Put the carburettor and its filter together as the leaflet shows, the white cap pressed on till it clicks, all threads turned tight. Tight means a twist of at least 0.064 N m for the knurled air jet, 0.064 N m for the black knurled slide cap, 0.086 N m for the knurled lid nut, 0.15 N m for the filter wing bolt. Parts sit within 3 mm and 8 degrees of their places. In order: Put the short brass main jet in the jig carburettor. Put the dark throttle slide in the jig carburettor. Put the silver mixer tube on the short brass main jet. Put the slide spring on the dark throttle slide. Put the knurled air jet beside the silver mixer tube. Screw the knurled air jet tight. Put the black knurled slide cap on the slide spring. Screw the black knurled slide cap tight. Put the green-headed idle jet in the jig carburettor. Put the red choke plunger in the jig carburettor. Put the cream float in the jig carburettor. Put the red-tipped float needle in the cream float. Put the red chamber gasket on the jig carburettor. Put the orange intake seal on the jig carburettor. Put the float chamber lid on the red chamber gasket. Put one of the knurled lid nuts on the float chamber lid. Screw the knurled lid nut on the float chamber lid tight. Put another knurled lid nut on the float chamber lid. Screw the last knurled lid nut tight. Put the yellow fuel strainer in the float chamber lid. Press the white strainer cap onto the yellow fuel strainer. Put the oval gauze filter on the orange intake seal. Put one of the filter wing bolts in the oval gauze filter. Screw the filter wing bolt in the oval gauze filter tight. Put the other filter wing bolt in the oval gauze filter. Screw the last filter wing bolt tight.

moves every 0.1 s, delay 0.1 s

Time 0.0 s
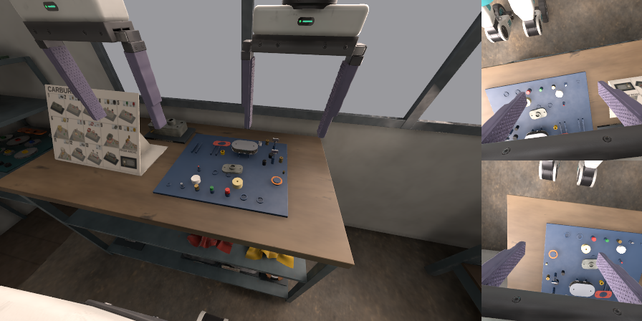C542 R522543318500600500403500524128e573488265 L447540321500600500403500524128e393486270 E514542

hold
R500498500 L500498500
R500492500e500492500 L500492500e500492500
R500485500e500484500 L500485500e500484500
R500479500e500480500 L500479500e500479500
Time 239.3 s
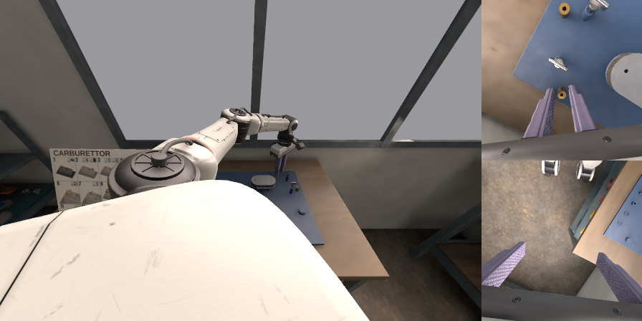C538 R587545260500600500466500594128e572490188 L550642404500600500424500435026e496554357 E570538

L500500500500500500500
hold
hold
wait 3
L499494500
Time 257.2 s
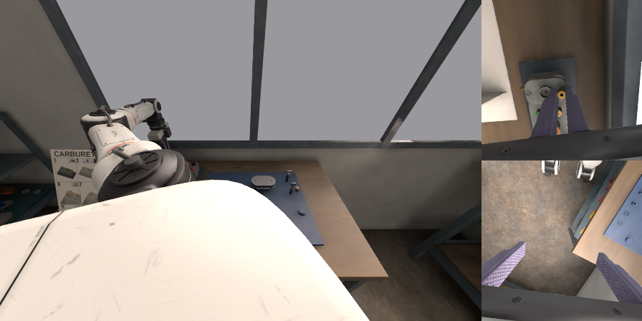C538 R587546260500600500466500594128e572490188 L411626412500600500506500600014e421547338 E570538

L500500500500547500510
L500500500500529500508
L500500500500510500500
hold
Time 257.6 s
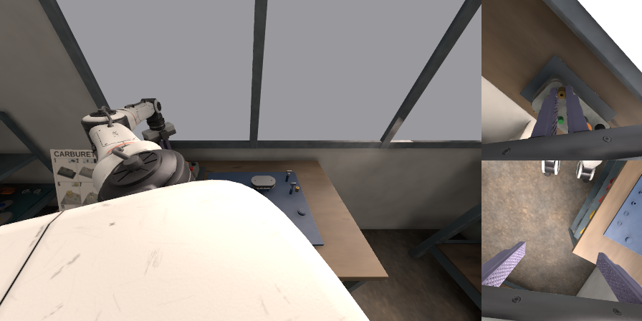C538 R587546260500600500466500594128e572490187 L411626412500600500564500577014e422548338 E570538

hold
hold
L500500500500496500500
L500500500500478500500
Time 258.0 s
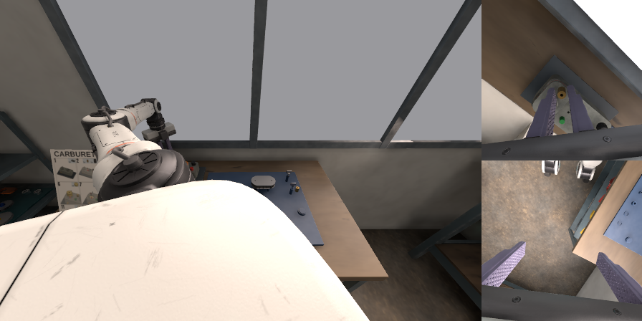C538 R587546260500600500466500594128e572490187 L411626412500600500565500576022e422548339 E570538

L500500500500459500500
L500500500500451500500
L500500500500450500500
L500500500500449500500
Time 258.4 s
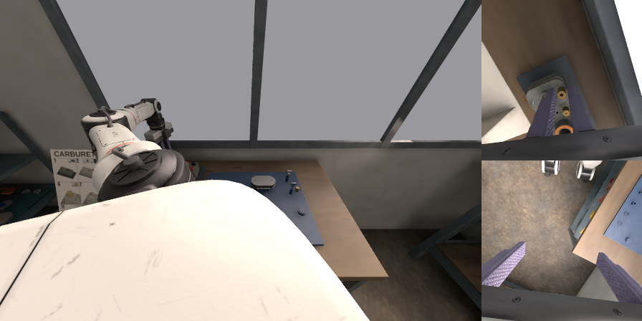C538 R587546260500600500466500594128e572490187 L411626412500600500519500598022e421548338 E570538

L500500500500449500500e499496500
L500500500500449500500
L500500500499449500500
L501500500499450500500
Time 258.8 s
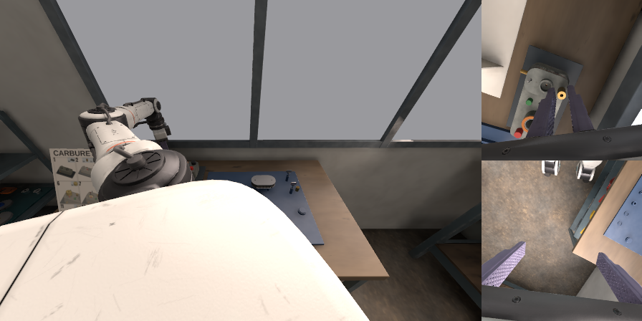C538 R587545260500600500466500594128e572490188 L411625412500600500444500583022e421546338 E570538

L501500500500450500500
L500500500500449500500
L499500499500449500500
L500500500500449500500
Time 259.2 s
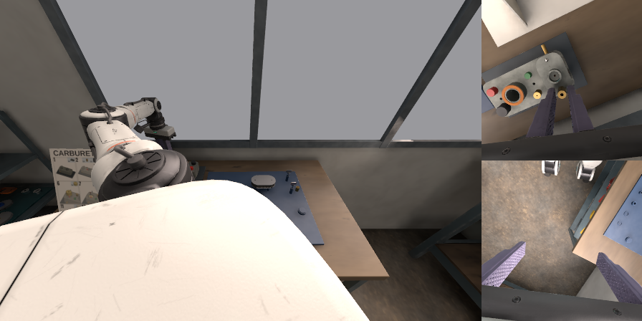C538 R587545260500600500466500594128e572490188 L411625412500600500402500519022e421546339 E570538

L500500500500449500500
L500500500500450500500
L500500500500450500500
L500500500500449500500
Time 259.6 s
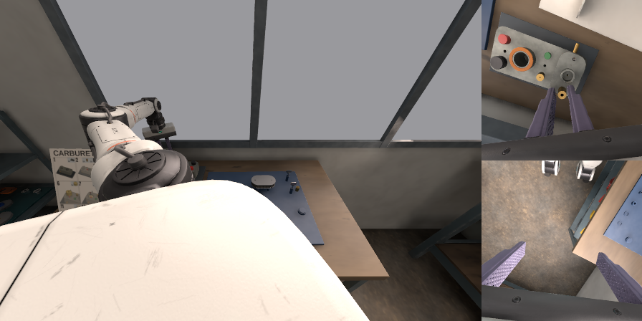C538 R587545260500600500466500594128e572490188 L411625412500600500417500445022e421545339 E570538

L500500500500449500500
L500500500500449500500
L500500500500453500500e501495502
L500500500500471500500
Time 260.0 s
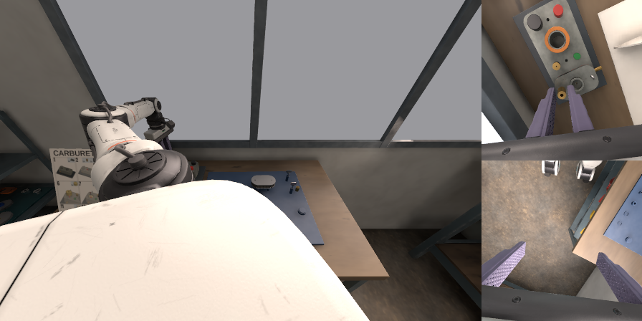C538 R587545260500600500466500594128e572490188 L411625412500600500480500402022e421545339 E570538

hold
hold
L500500500500500500479
hold
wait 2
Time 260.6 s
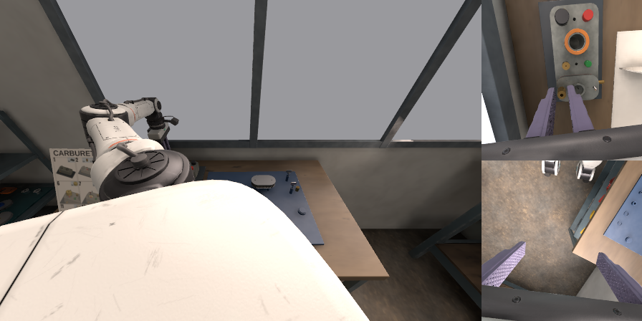C538 R587545260500600500466500594128e572490188 L411625412500600500506500400022e422544339 E570538

hold
hold
hold
hold
L500500500500522500500
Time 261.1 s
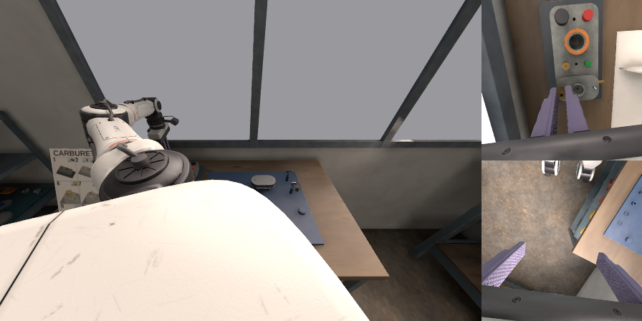C538 R587545260500600500466500594128e572490188 L411625412500600500506500400014e422544339 E570538

L500500500500544500500
L500500500500550500500
L500500500500550500500
L500500500500550500500
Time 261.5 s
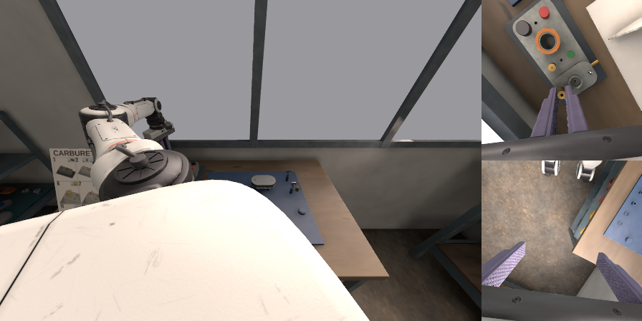C538 R587545260500600500466500594128e572490188 L411625412500600500447500415014e421544339 E570538

L500500500500551500500
L500500500500551500500
L500500500500551500500
L500500500500551500500
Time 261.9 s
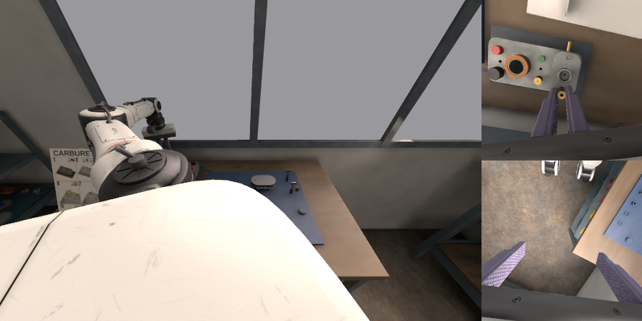C538 R587545260500600500466500594128e572490188 L411625412500600500403500477014e421545338 E570538

L500500500500550500500
L500500500500550500500
L500500500500551500500
L500500500500551500500
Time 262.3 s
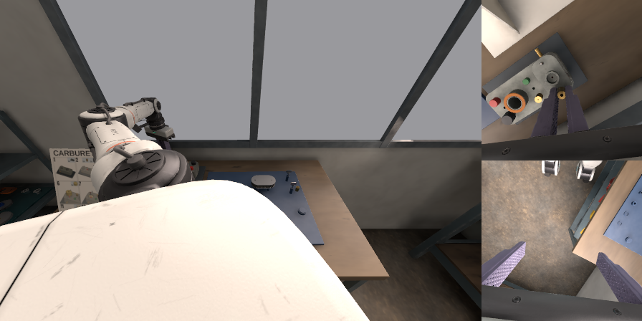C538 R587545260500600500466500594128e572490188 L411625412500600500415500552014e421546338 E570538

L500500500500551500500
L500500500500551500500
L500500500500551500500
L500500500500551500500
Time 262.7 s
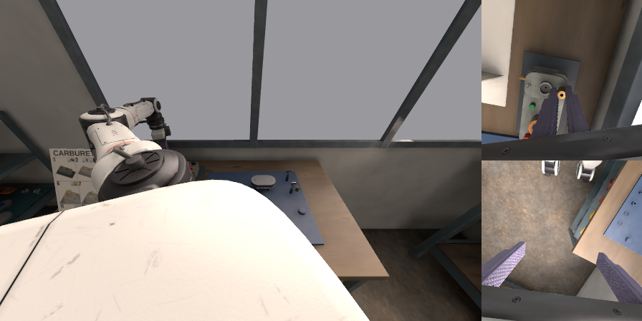C538 R587545260500600500466500594128e572490188 L411625412500600500477500597014e421546338 E570538

L500500500500551500500
L500500500500550500500
L500500500500547500510
L500500500500529500508
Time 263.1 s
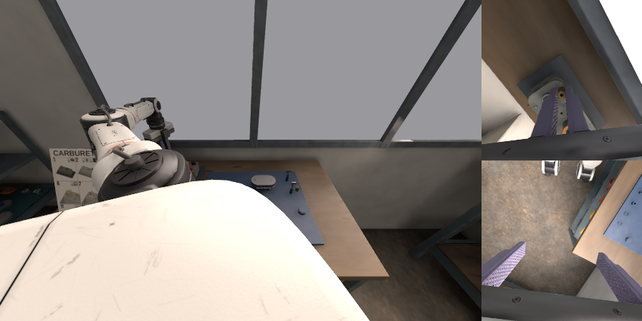C538 R587545260500600500466500594128e572490188 L411625412500600500551500586014e421547338 E570538

L500500500500510500500
hold
L500500500500496500500
L500500500500478500500
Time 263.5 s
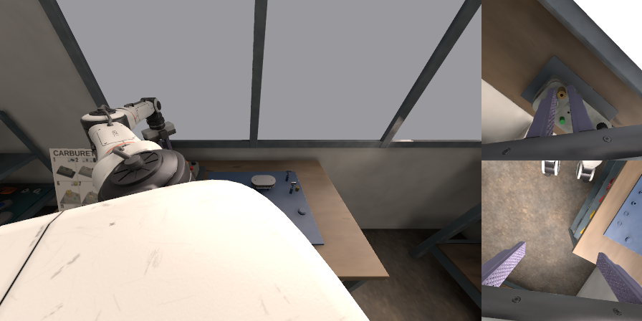C538 R587545260500600500466500594128e572490188 L411625412500600500565500576022e421547338 E570538

L500500500500459500500
L500500500500450500500
L500500500500449500500
L500500500500449500500e500494501
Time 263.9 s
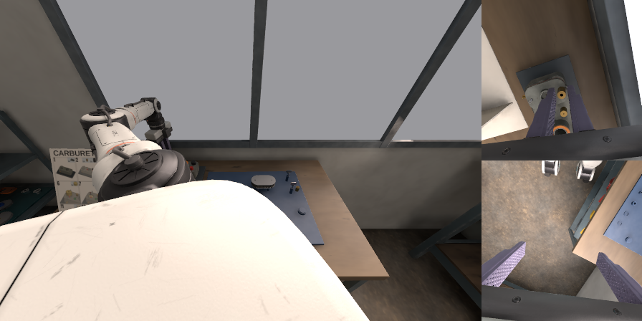C538 R587545260500600500466500594128e572490188 L411625412500600500509500600022e421547338 E570538

L500500500500449500500
L500500500500449500500
L500500500500449500500
L500500500499449500500
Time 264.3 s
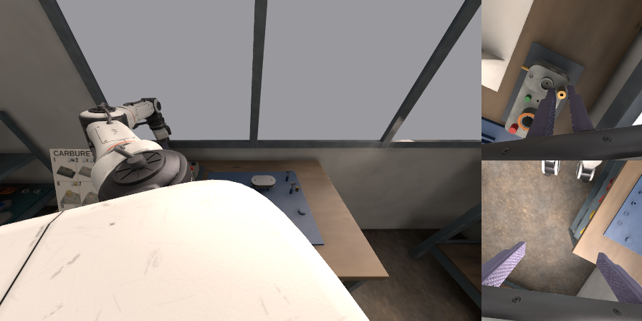C538 R587545260500600500466500594128e572490188 L411626412500600500436500576022e421546338 E570538

L500500500499449500500
L500500500500449500500
L500500499500449500500
L500500499500449500500
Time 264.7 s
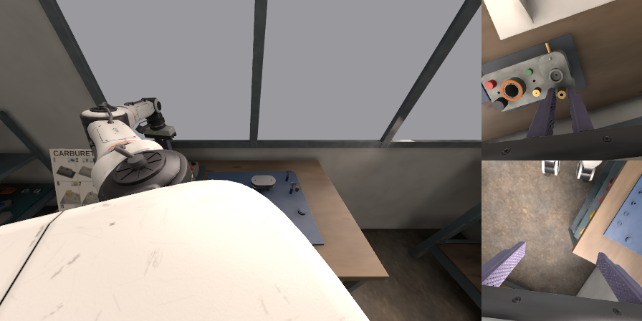C538 R587545260500600500466500594128e572490188 L411626412500600500400500508022e422545339 E570538

L500500500500449500500
L500500500500449500500
L500500500500449500500
L500500500500449500500
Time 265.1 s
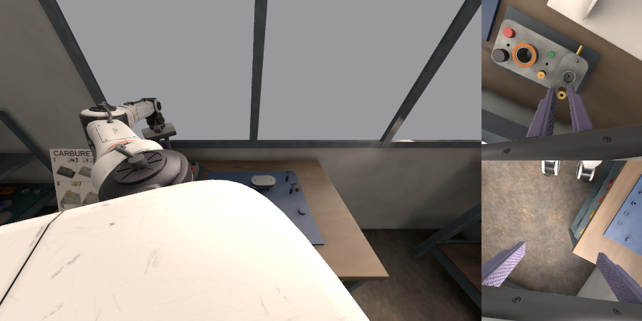C538 R587545260500600500466500594128e572490188 L411626412500600500424500435022e421545339 E570538

L500500500500449500500
L501500500500449500500
L500500500500453500500
L500500501500471500500
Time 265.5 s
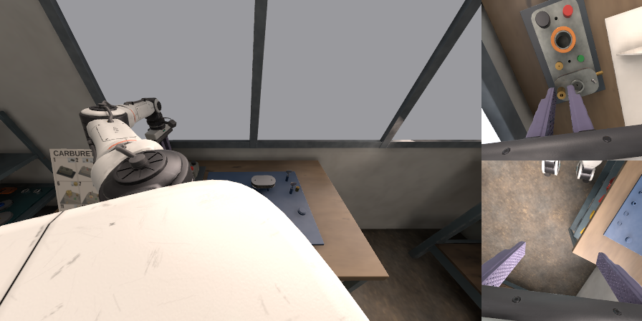C538 R587545260500600500466500594128e572490188 L411626412500600500491500400022e422545339 E570538

hold
hold
L500500500500500500479
hold
hold
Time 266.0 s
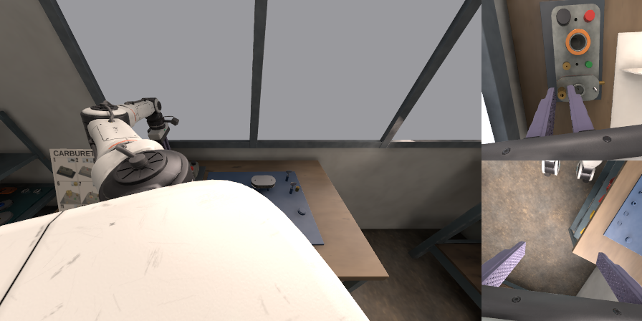C538 R587545260500600500466500594128e572490188 L411626412500600500508500400022e422545339 E570538

hold
L500500500
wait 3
L500500500500521500500
L500500500500543500500
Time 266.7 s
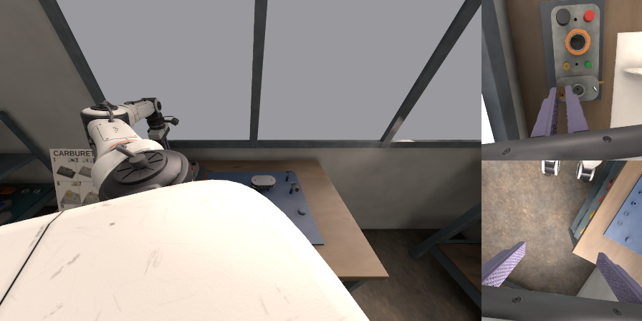C538 R587545260500600500466500594128e572490188 L411626412500600500508500400014e422545339 E570538

L500500500500549500500
L500500500500549500500
L500500500500550500500
L500500500500550500500
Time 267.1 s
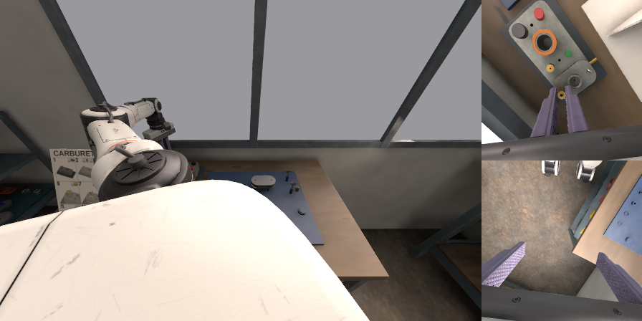C538 R587545260500600500466500594128e572490188 L411626412500600500442500419014e422545339 E570538

L500500500500549499500
L500500500500549499500
L500500500500550500500
L500500500500550500500
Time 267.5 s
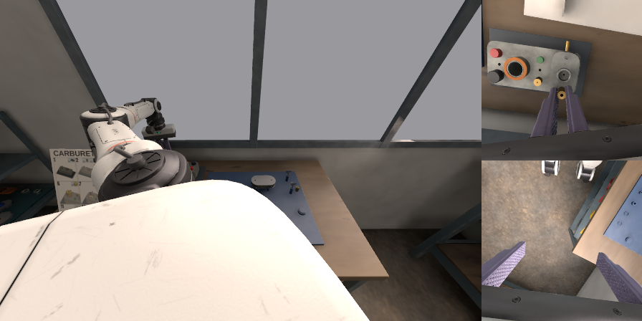C538 R587545260500600500466500594128e572490188 L411626412500600500402500482014e421546339 E570538

L500500500500550500500
L500500500500550500500
L500500500500549500500
L500500500500549500500
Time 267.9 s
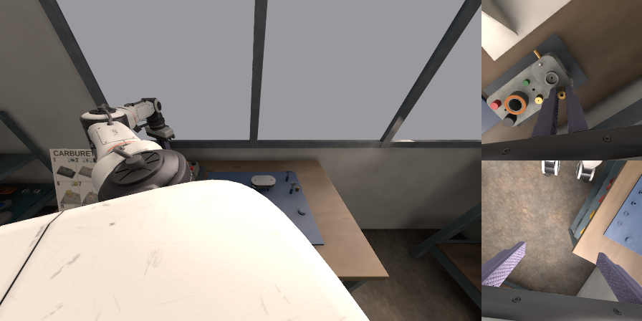C538 R587545260500600500466500594128e572490188 L411626412500600500417500555014e421547338 E570538

L500500500500550500500
L500500500500550500500
L500500500500550500500
L500500500500550500500
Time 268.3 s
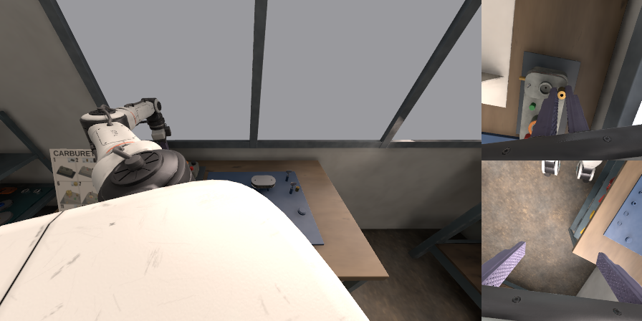C538 R587545260500600500466500594128e572490188 L411626412500600500477500597014e421547338 E570538

L500500500500551500500
L500500500500547500500
L500500500500529500500
hold
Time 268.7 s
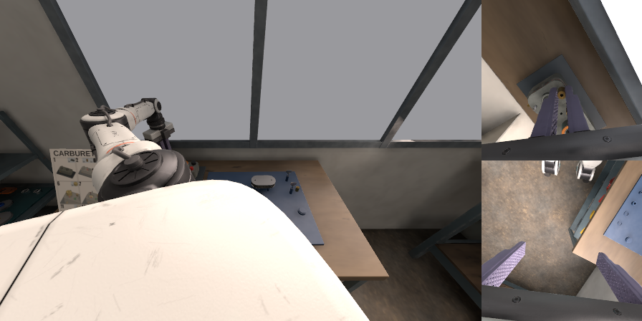C538 R587545260500600500466500594128e572490188 L411626412500600500549500587014e421547338 E570538

L500500500500502500500
hold
L500500500500502500500
L500500500500507500500
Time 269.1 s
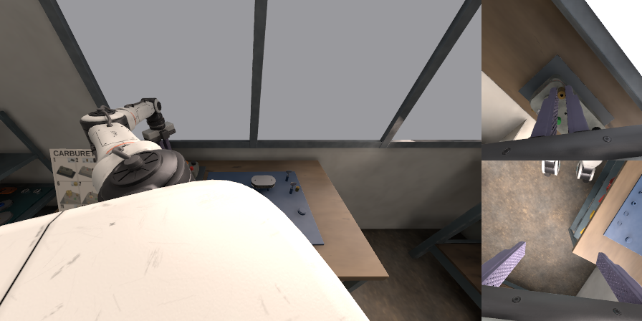C538 R587545260500600500466500594128e572490188 L411626412500600500556500583014e421547338 E570538

L501500500500511500500
L501500500500508500500
hold
L500500500
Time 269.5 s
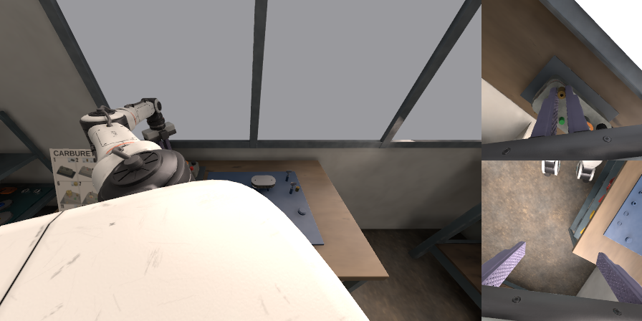C538 R587545260500600500466500594128e572490188 L411626412500600500565500576014e421547338 E570538

hold
L500500500500500500510
L500500500500500500507
hold
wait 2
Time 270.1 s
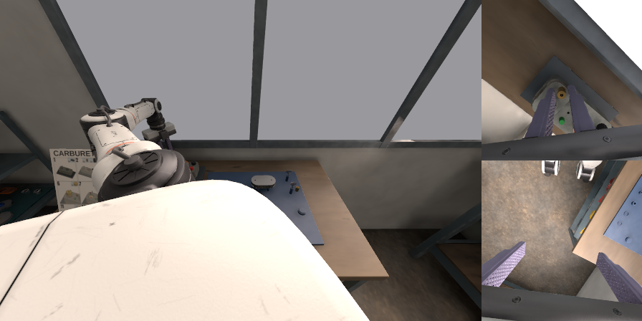C538 R587545260500600500466500594128e572490188 L411626412500600500565500576021e421547338 E570538

hold
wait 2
L500494500
L502487500500500500504
L511480500500496500500
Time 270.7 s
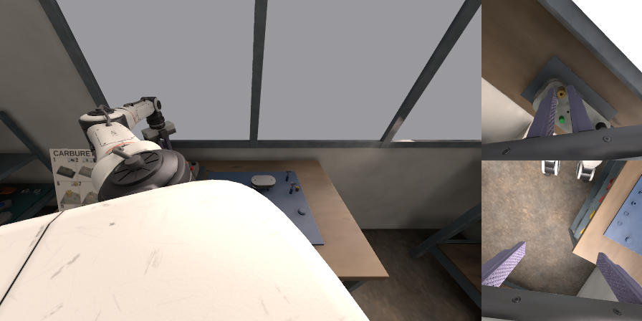C538 R587545260500600500466500594128e572490188 L411624412500600500565500576021e421547338 E570538

L523477502500492500500
L537481502500489500500e500488502
L547486502500487500500
L550491501500486499500
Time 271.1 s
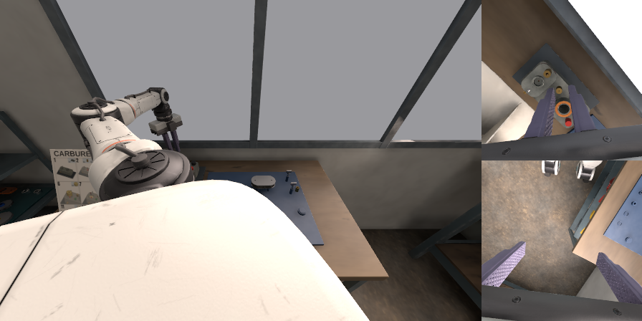C538 R587545260500600500466500594128e572490188 L424615413499600500554500584025e420543337 E570538

L551494501499486499500
L552495499499486500500
L552496498500486500500
L551498497500486499500
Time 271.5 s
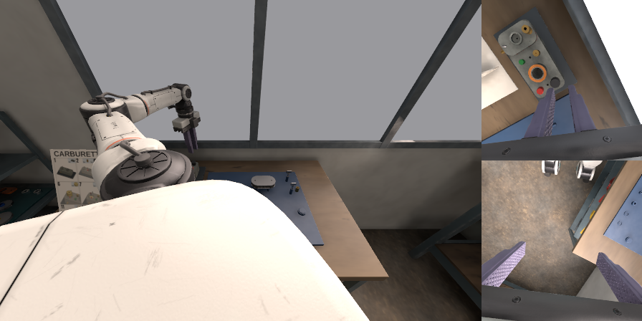C538 R587546260500600500466500594128e572490187 L447613412499600500535500594025e423541341 E570538

L551499496500487499500
L551500495500487500500
L551500494500486500500
L551501493500486499500
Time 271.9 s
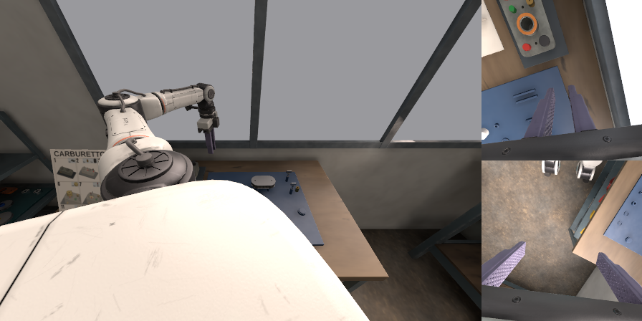C538 R587546260500600500466500594128e572490188 L470612410499600500515500599025e430540346 E570538

L551502492500486499500e521504513
L551503490500486499500
L550503489500487500500
L550503488500487500500
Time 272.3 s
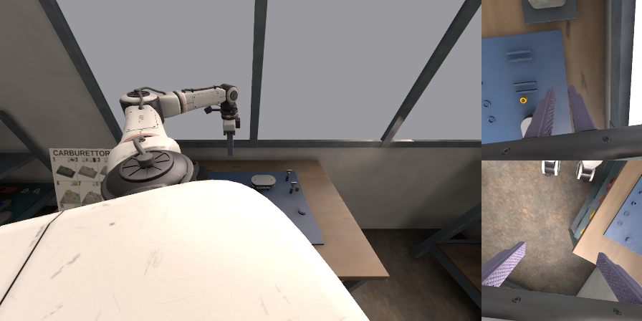C538 R587545260500600500466500594128e572490188 L493612406500600500494500600025e439540351 E570538

L549504487500486499500
L549505486500486499500
L549505485499486500500
L549506484499486500500
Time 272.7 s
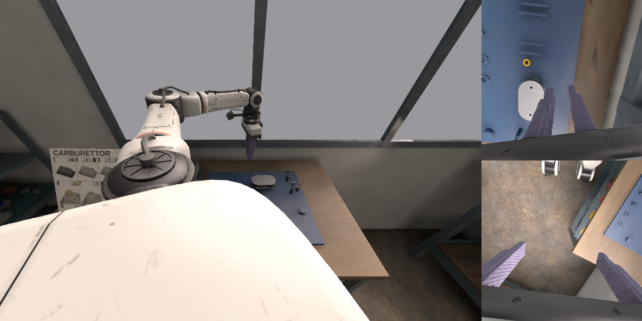C538 R587545260500600500466500594128e572490188 L515614400500600500473500596025e451541357 E570538

L548507483500486500500
L547507482501486499500
L547508481500486499500e534499505
L546510480500486500500
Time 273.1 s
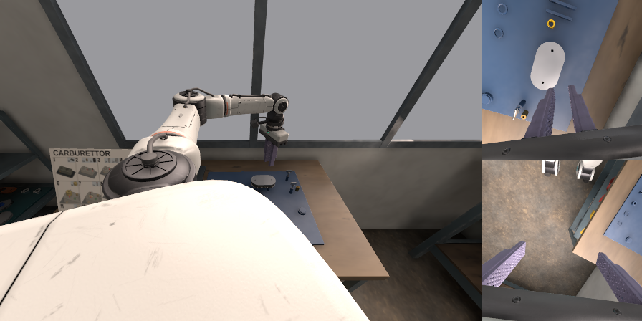C538 R587545260500600500466500594128e572490188 L536618392500600500453500588025e466543360 E570538

L546511479500486500500
L544514478500486499500
L543515479500486499500
L537519481500487500500
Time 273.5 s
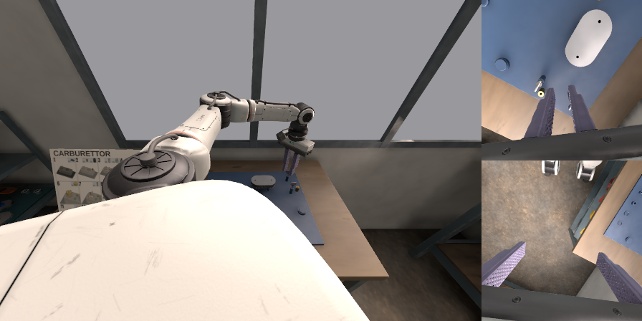C538 R587545260500600500466500594128e572490188 L556623382500600500435500576025e484544360 E570538

L529522484500489500500
L516520491500493499500
L506514497
L501507499
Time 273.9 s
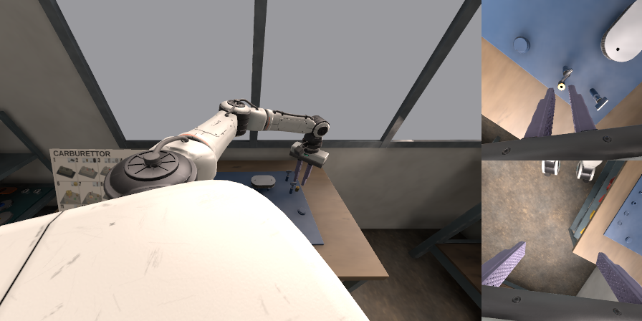C538 R587545260500600500466500594128e572490188 L567632376500600500425500566025e496548357 E570538

hold
L500500500
hold
hold
hold
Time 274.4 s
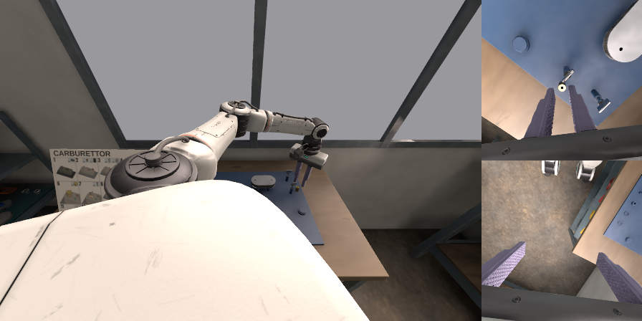C538 R587545260500600500466500594128e572490188 L567633376500600500425501566025e496549357 E570538

L500506500
L499512500
L499516500
L500516500
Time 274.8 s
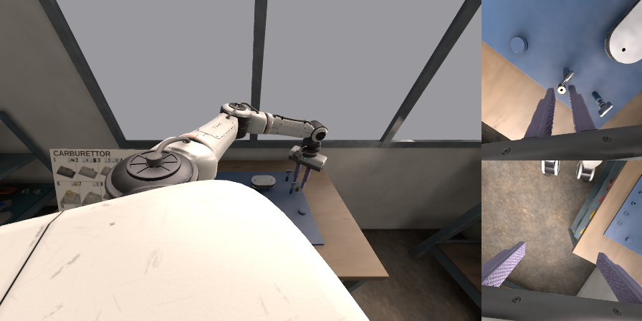C538 R587545260500600500466500594128e572490188 L567637376500600499425500566025e496550357 E570538

L500513500
L500509500
hold
L500501500
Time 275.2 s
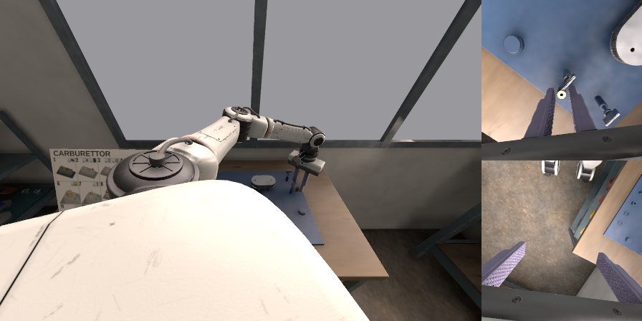C538 R587545260500600500466500594128e572490188 L567642376500600499425501566025e498552356 E570538

L500500500501500500475
hold
hold
hold
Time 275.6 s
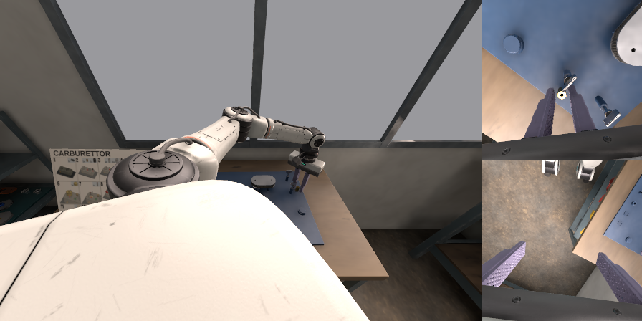C538 R587545260500600500466500594128e572490188 L567642376500600500425500566024e497552356 E570538

hold
hold
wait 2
L500494501500499500500
L498486502500498500500
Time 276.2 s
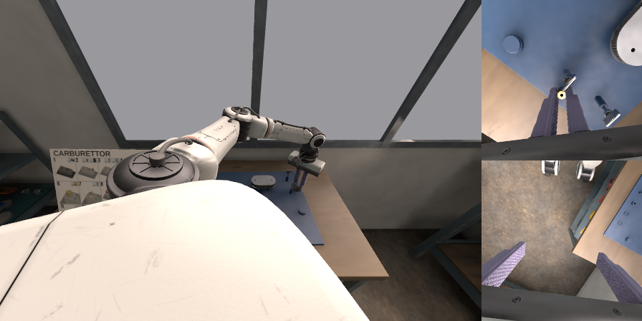C538 R587545260500600500466500594128e572490188 L567642376500600500425500566014e497552356 E570538

L489477507499495500500e488487505
L480471513499491500500
L469471518500489500500
L462474522500487500500
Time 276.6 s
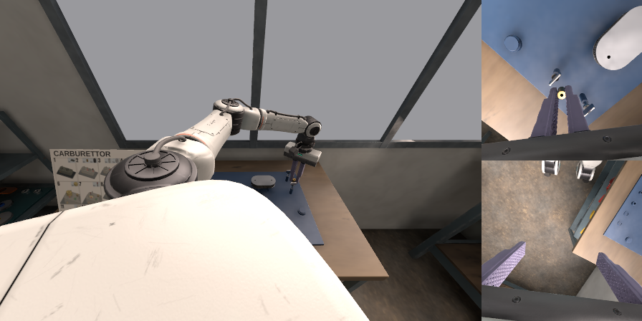C538 R587545260500600500466500594128e572490188 L560631381501600500418500558014e492548358 E570538

L459478523499486501500
L457481523499486501500
L456483522500486500500
L454484521500486500500
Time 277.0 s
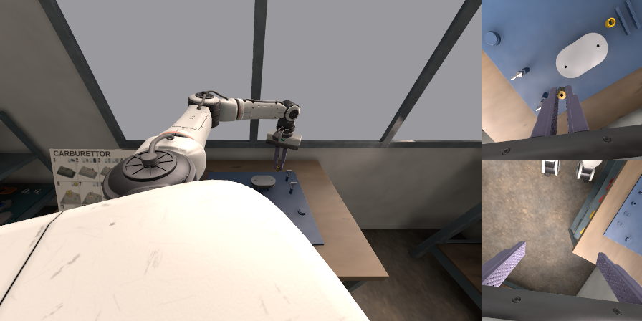C538 R587545260500600500466500594128e572490188 L542622391500600500408500539014e476544360 E570538

L453486519500486501500
L453487518500486501500
L451488516500486501500
L451489514500486500500
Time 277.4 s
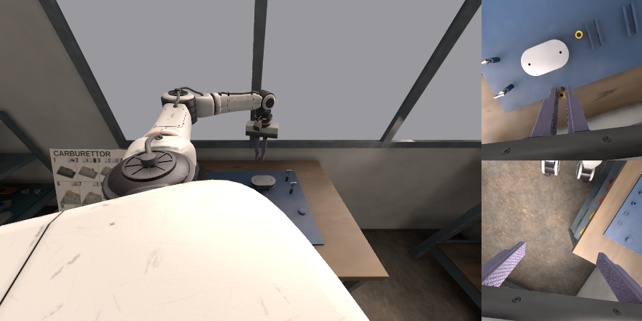C538 R587545260500600500466500594128e572490188 L521615400500600500402500518014e460542359 E570538

L450490513500487500500
L449491511500487500500e469499489
L449492509500486500500e470501488
L449492507500486501500e472501487
